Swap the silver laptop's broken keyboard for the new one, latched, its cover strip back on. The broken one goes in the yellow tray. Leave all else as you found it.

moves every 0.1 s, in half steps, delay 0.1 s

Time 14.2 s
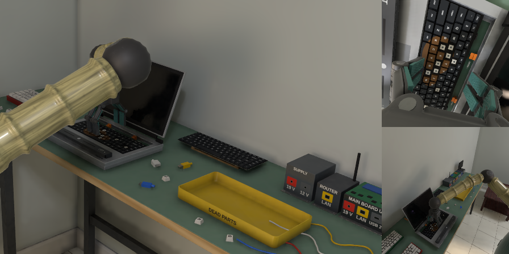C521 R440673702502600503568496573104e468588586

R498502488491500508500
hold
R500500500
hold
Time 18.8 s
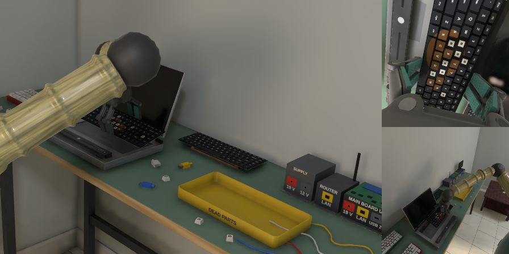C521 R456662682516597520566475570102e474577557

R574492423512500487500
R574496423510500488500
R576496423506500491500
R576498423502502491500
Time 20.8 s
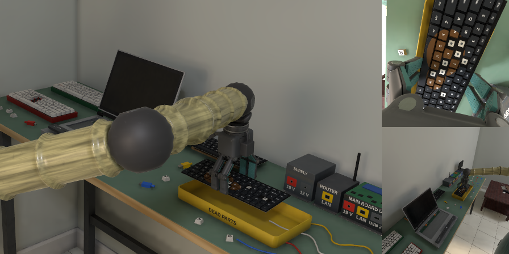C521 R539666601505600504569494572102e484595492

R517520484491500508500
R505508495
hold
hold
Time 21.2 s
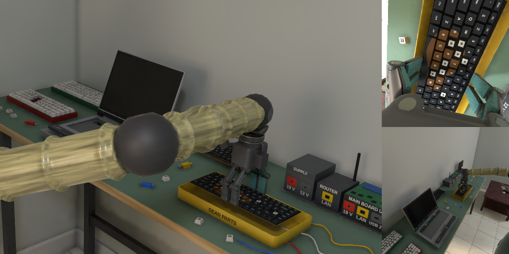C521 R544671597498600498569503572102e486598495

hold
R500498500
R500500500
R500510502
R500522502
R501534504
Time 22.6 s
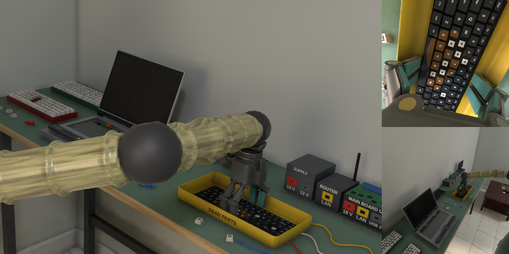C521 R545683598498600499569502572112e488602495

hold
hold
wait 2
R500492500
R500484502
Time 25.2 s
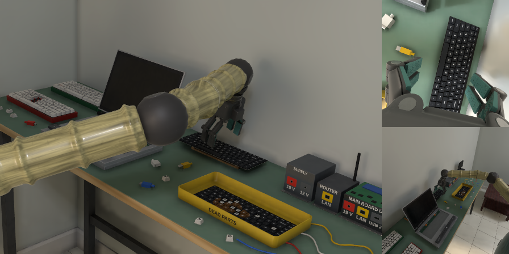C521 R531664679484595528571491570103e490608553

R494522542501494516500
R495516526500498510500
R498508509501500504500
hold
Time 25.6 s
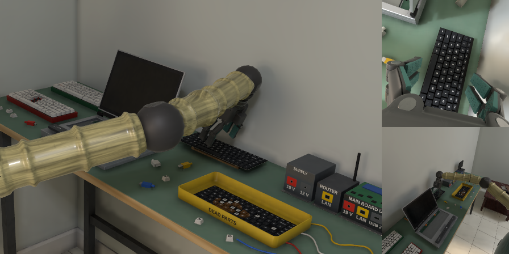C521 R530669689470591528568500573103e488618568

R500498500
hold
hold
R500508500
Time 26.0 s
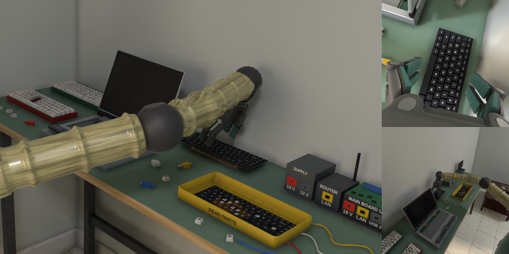C521 R530669689469591528568500573103e488619568

R500516502
R501522504
R501522504
R500516502
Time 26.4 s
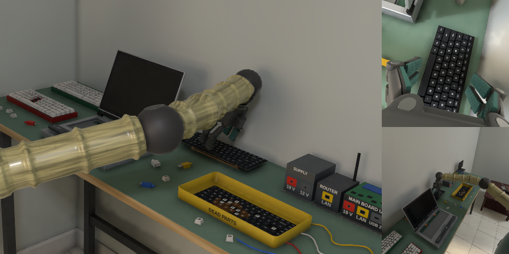C521 R530672690469591529568500573103e489620568

R500508500
R498502500
hold
R500500500500498500500
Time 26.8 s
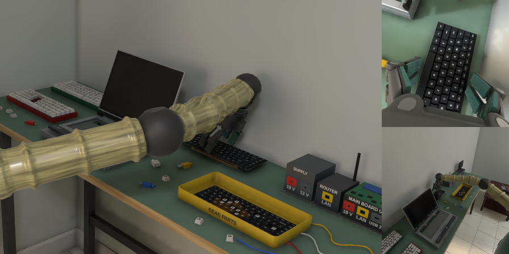C521 R530675690469591529568500573103e489622568

R500500500500498500482
hold
hold
hold
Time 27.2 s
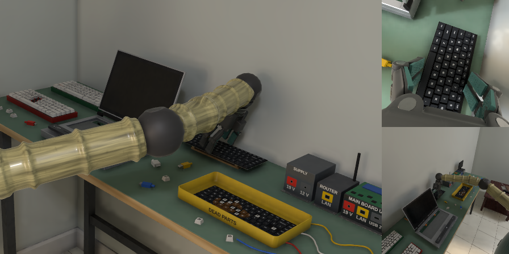C521 R530675690469591528568500574096e489622569

hold
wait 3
R500496500
R500492498
R498480490500502500500
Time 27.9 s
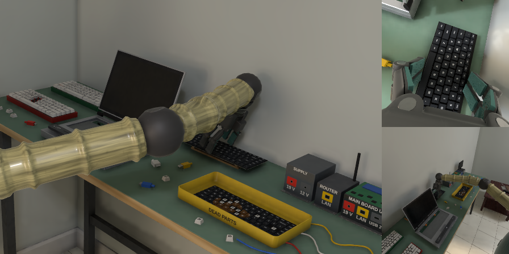C521 R530674690469591528568500574095e489622569

R498466478502504498500
R493454457501506496500
R487450437499506496500
R478448423499508496500
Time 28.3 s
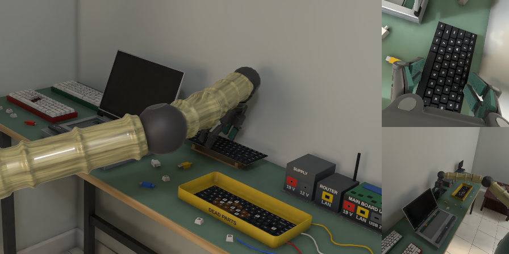C521 R529667683473591530570498571095e490617561

R466454415499508496500
R454460416499506496500
R443464420500504498500
R429470431e491462408
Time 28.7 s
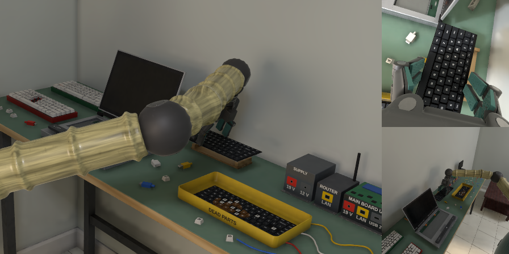C521 R521658665478592531574495567095e492607537

R419474443
R411478465
R405484487501498504500
R403492514
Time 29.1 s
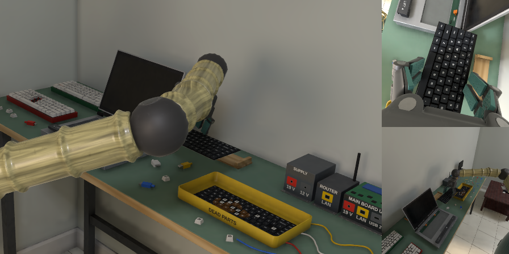C521 R503653655478592532574495567095e490599520

R403496534499496504500
R404500550
R408504558500496502500
R412506561
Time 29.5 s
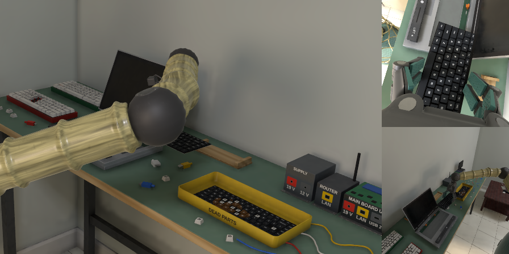C521 R482653662476592531573497568095e488595523

R413508563500498502500
R413510565500496502500
R414512567500496502500e486488572
R415516564500496502500e485488575
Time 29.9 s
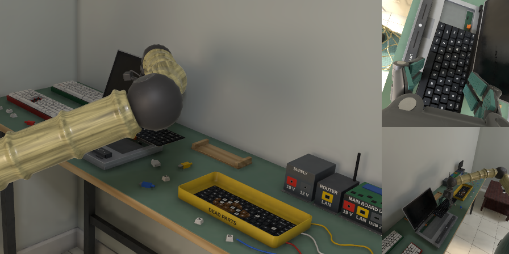C521 R463655676474592530572498570095e487593537

R417520564e484494573
R419528562500498502500e485500575
R422534559500496502500e482504573
R431536553
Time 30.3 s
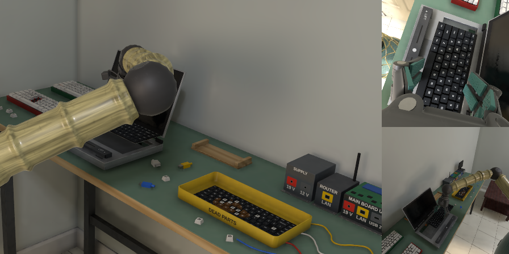C521 R445660690472592529570499571095e483591554

R442534545502498500500
R461522530502498500500
R477514517
hold
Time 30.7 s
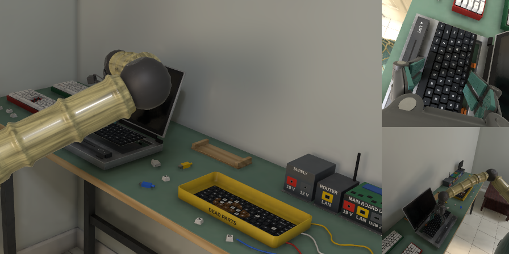C521 R434667698472591529569499573095e480592566

R498500502
R500498500
hold
R500500500
R505506503
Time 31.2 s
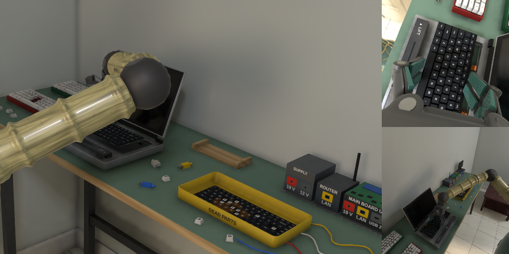C521 R433667699471591529569498573095e479593567

R510514508
R510522510500500502500
R510524510
R507520507
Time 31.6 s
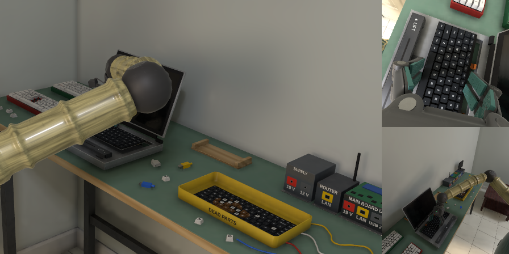C521 R435671700471591529569499573095e480595569

R503516504
R500510500
R500506498500500500510
R500502500500500500509
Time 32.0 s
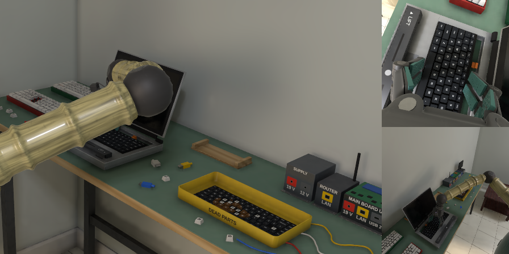C521 R436674701471591529569499573096e481598570

hold
R498500500
hold
hold
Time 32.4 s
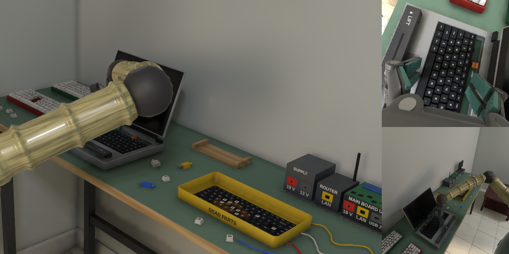C521 R436674701471591529569499573104e481598570

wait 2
R500492500
R500484500499500496460
R504478497500502488460
R504478497500504480460
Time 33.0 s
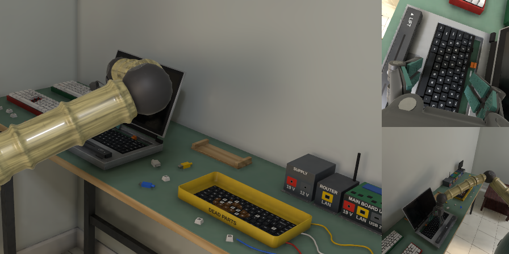C521 R436672701473592529569498573092e480597570

R505482495501504473460e458424507
R507488494501504467460e449418510
R507492494501506465460e444420514
R505498495501506465477e439424519
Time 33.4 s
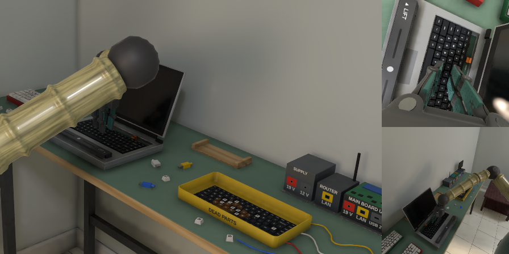C521 R438669700494595530569482570009e472582571

R507500494501506465500
R507504494501504465500
R507510494500504469500
R505516495501504473500
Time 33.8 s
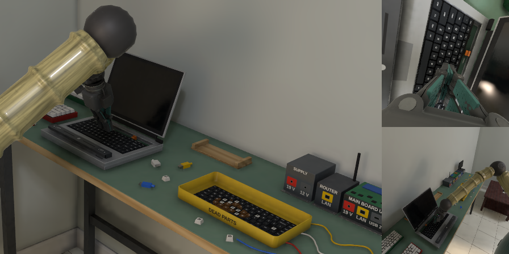C521 R439670699519593531565464567000e459567575

R504522497501504484500
R500524500500502492500
R500526500
R500526498
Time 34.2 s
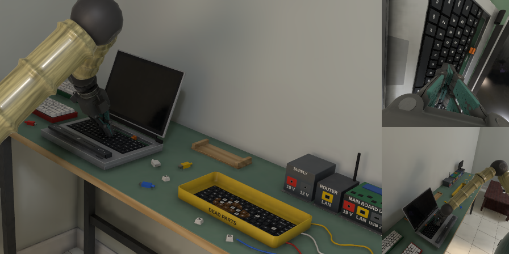C521 R440675698529590531562457566000e450562580

R500530498
R500532498
hold
R500530500
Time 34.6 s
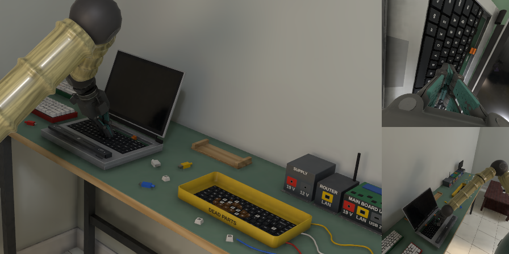C521 R440675698530590532562456565000e450561581

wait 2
R500518500
R504508499e502502502
R523496503e509506496
R551486508e520512490
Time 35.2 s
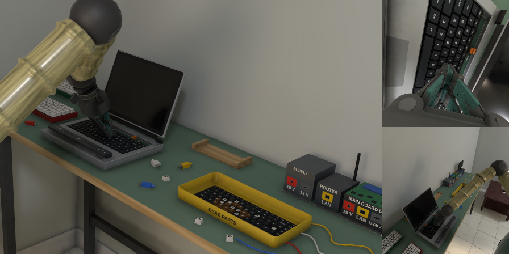C521 R440675698530590532562457565000e450561581

R581488516
R593492517
R577500517
R549504512
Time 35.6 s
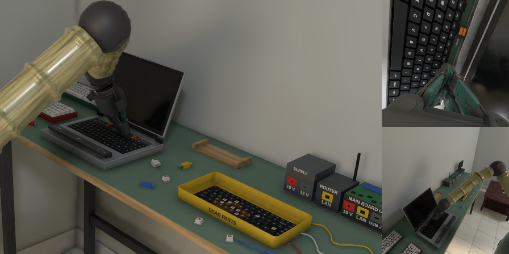C521 R455673701529591531562458566000e457566578

R524510507
R507512503
R498510498
R493506495
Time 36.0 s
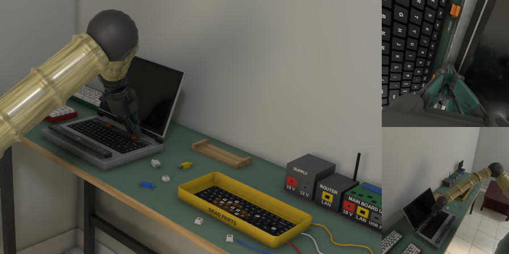C521 R462674703529591531562458566000e460570578

R490506490
R487506488
R491500494
R491492506
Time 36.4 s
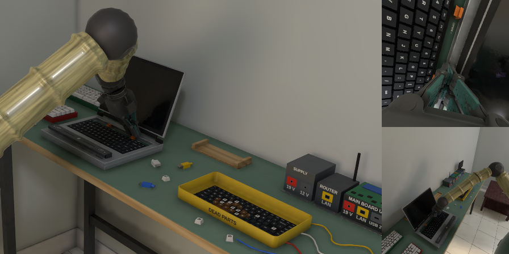C521 R461675702530590531562457566000e459568578

R471488526
R451486551
R437494570e459506568
R434498575e454508573
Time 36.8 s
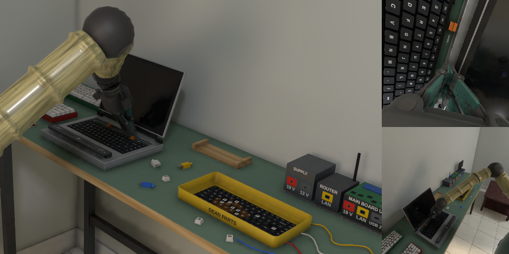C521 R455673707529590531562457566000e456569583

R449502558
R471504537500500500500
R489510517
R497514505
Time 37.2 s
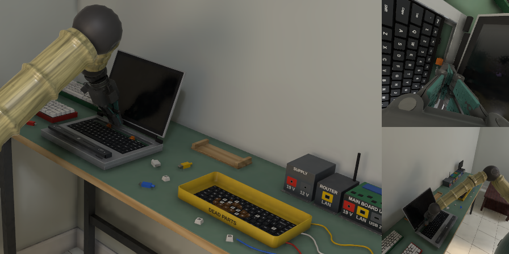C521 R444673720529591530562458566000e449571595

R498512498
R495506495
R490504490
R487502486
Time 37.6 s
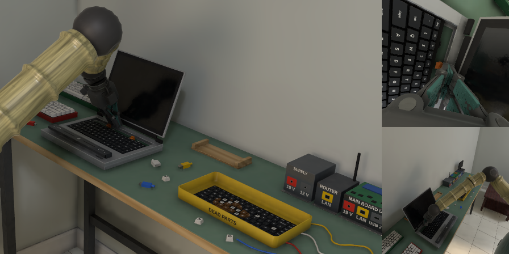C521 R444675720529591530563458565000e448572596

R492494491
R494484489498500502500
R479472466495500505500
R467468439491500508500
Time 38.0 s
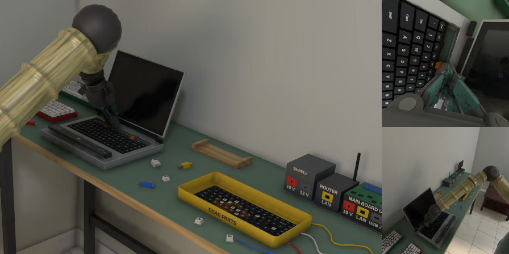C521 R442674718529591530563458566000e448570595

R460472423486500513500
R456478413481500518540
R457484409476500523540e531496451
R457488411473500526540
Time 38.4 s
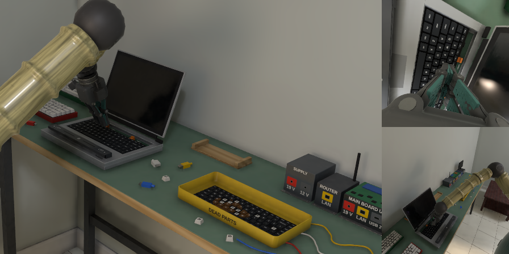C521 R434668703521595522566470569000e452565584

R458492413473500526526
R461496418474500524500
R467498439483500516500
R474502464491500508500
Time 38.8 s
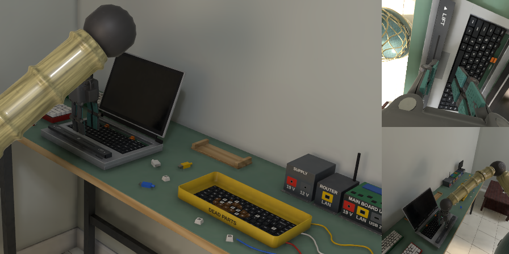C521 R425666684504600504569495572042e459567575

R485502485
R495502495
hold
hold
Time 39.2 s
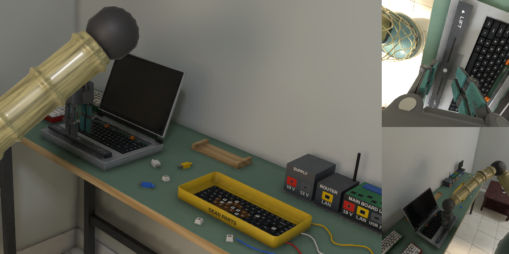C521 R421666679500600500569500572042e460567573

R500508500
R500516500
R500522498
R500522498
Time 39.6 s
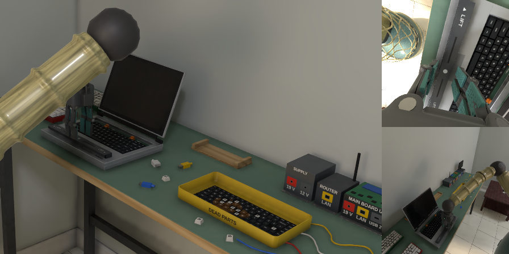C521 R422669679500600500569500572042e461568573

R500516500
R500508502
hold
R500500500
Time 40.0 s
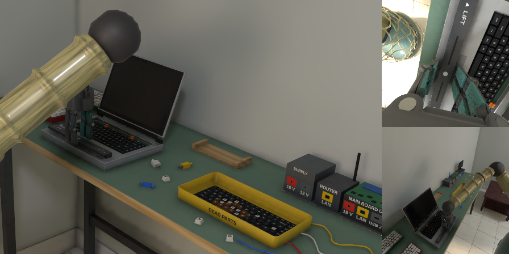C521 R422672679500600500569500572042e461569574

R500500500500500500478
hold
hold
hold
hold
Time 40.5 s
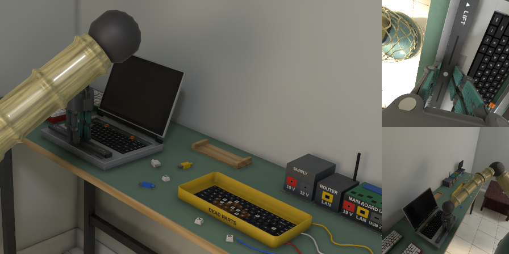C521 R422672679500600500569500572029e461569575

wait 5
R500494502
R505488505
R521484522
R541486541e500512518
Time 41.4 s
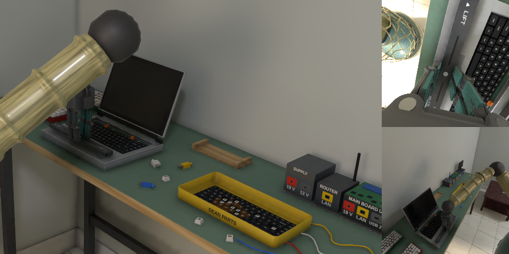C521 R423670680500600500569500572029e461569574

R560492561e501524533
R570494573e503534542
R573496579e502540549
R573498577e498540549
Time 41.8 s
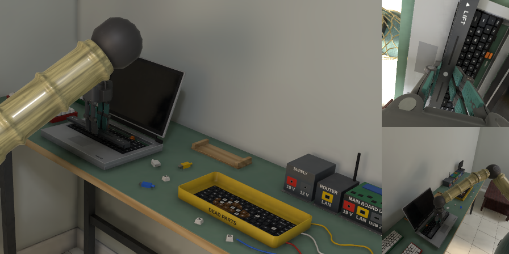C521 R436668694500600499569501572029e462574581

R563502567
R552504555
R534506536500500498500
R519506521
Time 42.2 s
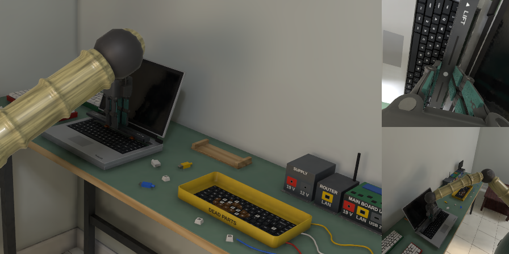C521 R449668707499600500569501572029e462583590

hold
hold
hold
hold
